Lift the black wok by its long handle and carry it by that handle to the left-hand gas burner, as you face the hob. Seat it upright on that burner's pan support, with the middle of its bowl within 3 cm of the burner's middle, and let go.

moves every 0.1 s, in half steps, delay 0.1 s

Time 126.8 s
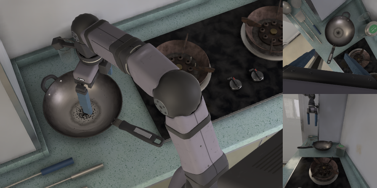C560 R464789414500600500537500593128e514699359

hold
R498508506
R497520516502502502490
R496540532510502507500
R498562544523500511489
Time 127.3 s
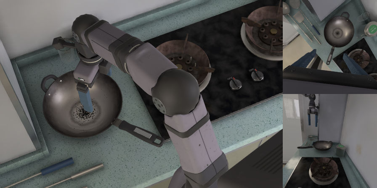C560 R464792417499600501538499593118e513699360

R504570544531494512500
R510568536533490512489
R513564527535486512500
R517560519533484512490
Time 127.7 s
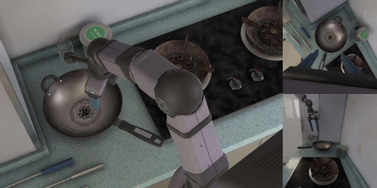C560 R465807425489597522534482593096e514699359

R519558511529484517500
R518556503527486523495
R520548501521490523500
R514536497511494523500
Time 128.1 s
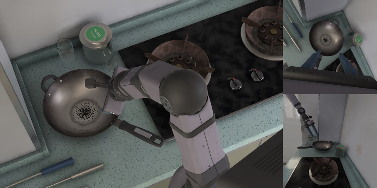C560 R470820427473588540527467590081e517698359

R508528496503496524500
R506528492501498524500
R510532492499500528500
R511534489498502534500
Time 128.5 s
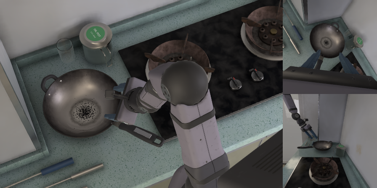C560 R472828425454579542532471590081e518702369

R511532489496504536500
R509526490494506536500
R507524490494508536500
R505522490494512536500
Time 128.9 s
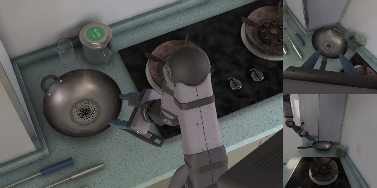C560 R475834423436565541543485589081e522712385

R506522492494512534500
R504518494495512528500
R504512496497510520500
R502508498499508514500
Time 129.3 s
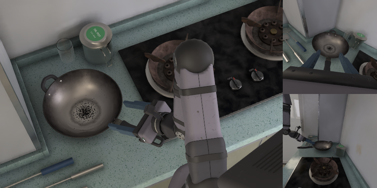C560 R476838421428553545552498585081e525723396

hold
R500500500
hold
hold
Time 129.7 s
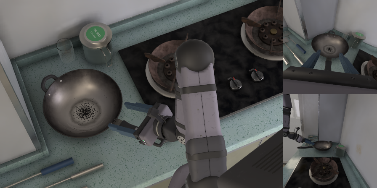C560 R476839421427550547554500584081e526727399

R504508498
R506518498500502500500
R504534500
R500550502
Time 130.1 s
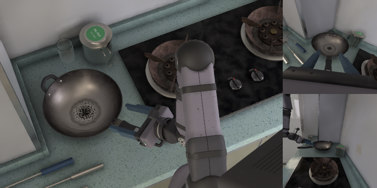C560 R477841421428550547555500584081e527729400

R496558504
R492556504
R492540504
R494524502
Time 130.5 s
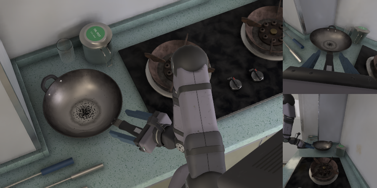C560 R475853422427550547555500584081e525742406

R498510502
hold
R500500500
R500500500500500500460
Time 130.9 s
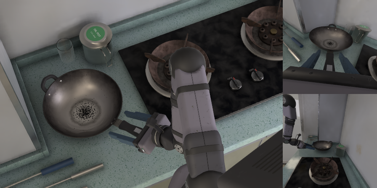C560 R475855422428550547555500584081e524745407

R500500500500500500460
R500500500500500500460
R500500500500500500460
R500500500500500500463
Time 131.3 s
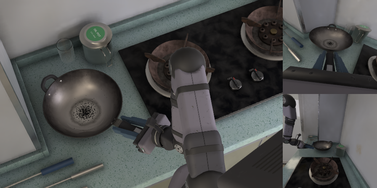C560 R475855422428550548555500584029e524745407

hold
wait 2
R500492500
R500482500
R502464500502500504500
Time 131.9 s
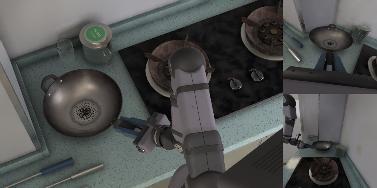C560 R475855422428551547555500584030e524745407

R502446502506500508500
R504438506
R504440508
R504452506
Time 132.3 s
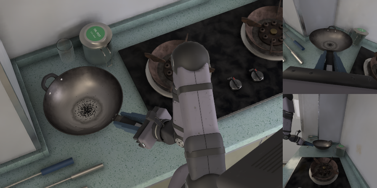C560 R476845422429552547555500584030e525734403

R504464504
R502480502
hold
hold
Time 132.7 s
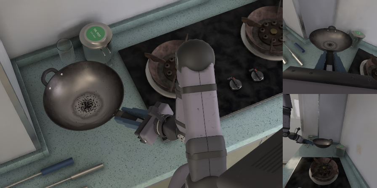C560 R477840423428552547555500584030e527728399

R500486504
R505476512506502508500
R513462523509508512500
R522454533509510514500
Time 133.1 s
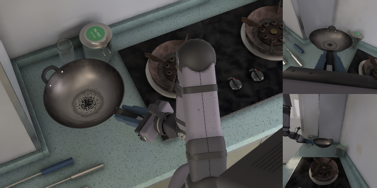C560 R478837425429551549557500582030e528724397

R540448548507514512500
R559448557506520510500
R577456560506524508500
R589468554506524508500
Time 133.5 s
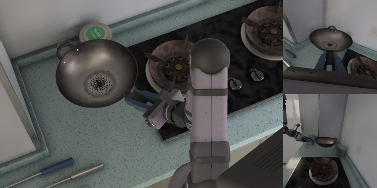C560 R488828435434549558566500575030e534718392

R597480549506526508500
R600486545508528508500
R602494537506526508500
R604500529506524506500
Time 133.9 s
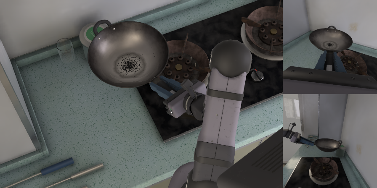C560 R509826446446548569580501561030e545715389

R605508523506524506500
R605514517508526506500
R592524507508522506500
R578534500506518504500
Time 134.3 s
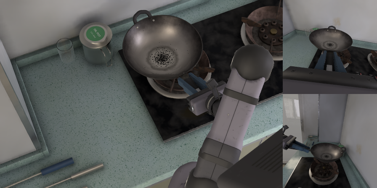C560 R532830450460548578590502545030e557718388

R550538497506512504500
R528536497508506504500
R510526497
R504512500508500504500
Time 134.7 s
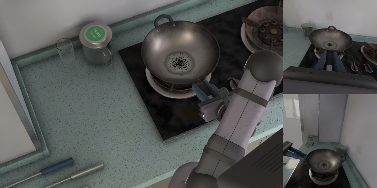C560 R542839449466548581593503538030e566727391

R500504498
R500500498504502502500
hold
hold
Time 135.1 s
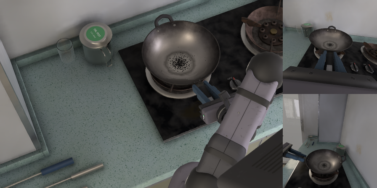C560 R543840450466546582593502538030e568731392

R500502500500500498540
R500502500500500498540
R498502498500500500530
hold
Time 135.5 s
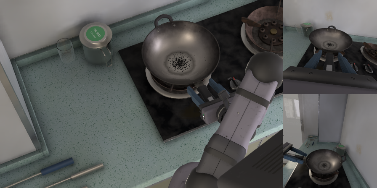C560 R543840450466546582593501538070e567731392

hold
hold
R502494496
R504480492
R505454488
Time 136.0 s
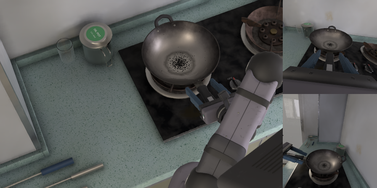C560 R543839449466546582593502538079e568730392

R507426484
R505408486
R502404492
R500418498500500500500
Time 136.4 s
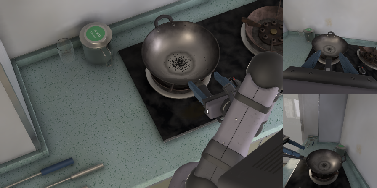C560 R544820446466546582593502538079e562711378

R500444500
R500468500500500500500
hold
R500498502
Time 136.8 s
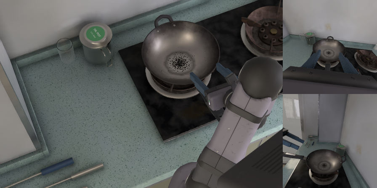C560 R544811446466546582593502537079e557705371

hold
hold
hold
hold
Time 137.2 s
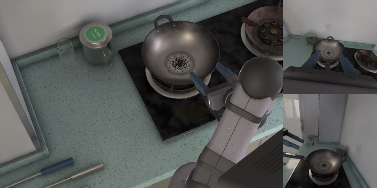C560 R544811446466546582593502537079e557705371

hold
hold
hold
hold
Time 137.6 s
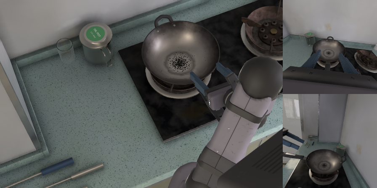C560 R544811446466546582593502537079e557705371

hold
hold
hold
hold
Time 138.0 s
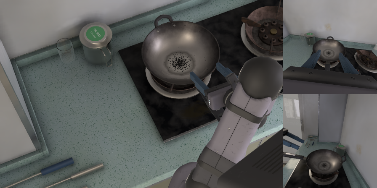C560 R544811446466546582593502537079e557705371

done
